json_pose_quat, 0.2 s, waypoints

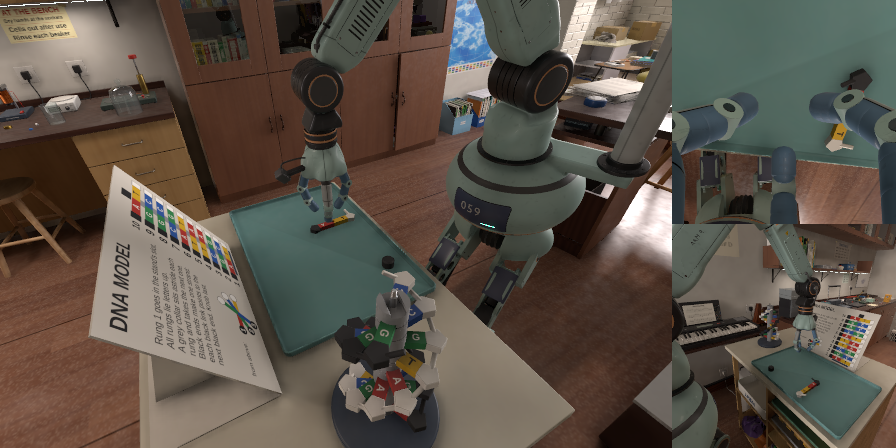R 404 -166 136, -3 -3 -100, -56 -83 4, 39, tips 0 -28 147, 24 14 147, -24 14 146. Base. Camera 754 290 520, -51 -62 -60, -75 66 -5
{"arm": {"position": [0.404, -0.166, 0.136], "rotation": [0.018, 0.955, -0.295, -0.009], "gripper": 0.039, "thumb": [0.000, -0.028, 0.147], "index": [0.024, 0.014, 0.147], "middle": [-0.024, 0.014, 0.146]}, "base": [0.000, 0.000, 0.000]}

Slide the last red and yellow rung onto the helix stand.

{"arm": {"position": [0.390, -0.207, 0.114], "rotation": [0.020, 0.875, -0.483, -0.014]}}
